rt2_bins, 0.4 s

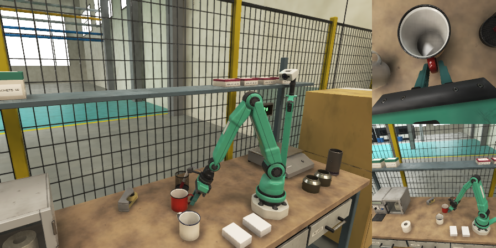R 338 170 39, 40 20 -89, 45 -89 0, 24. Camera -79 1039 678, 45 -86 -25, -89 -46 0

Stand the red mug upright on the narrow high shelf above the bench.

0 129 128 128 128 127 128 255
